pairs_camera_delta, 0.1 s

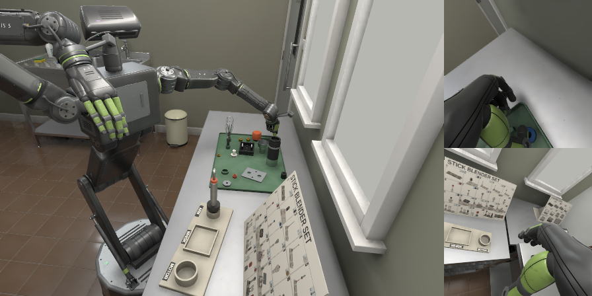R -271 -57 625, -4 86 51, 78 35 -53, 96, tips 15 -12 123, 21 106 124, 4 106 125, -13 107 122, -28 104 102. L 311 -66 1500, 13 87 47, -24 49 -84, 27, tips 16 -17 109, 16 -75 108, 6 -44 74, -10 -40 66, -21 -39 60. Base. Camera 721, 3 -86 -51

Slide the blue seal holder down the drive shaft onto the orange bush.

R: position x=-1 y=+0 z=+0 rotation rx=+0.0 ry=+0.0 rz=-0.1 | L: position x=-4 y=+1 z=-15 rotation rx=+0.2 ry=-0.5 rz=-0.5 grip=+1 thumb thumb_x=+0 thumb_y=-2 thumb_z=+0 index index_x=+0 index_y=+0 index_z=+1 middle middle_x=+0 middle_y=+0 middle_z=-2 ring ring_x=+0 ring_y=+0 ring_z=-2 little little_x=+0 little_y=+0 little_z=-1 | base forward=+0 left=+0 turn_left=+0.0
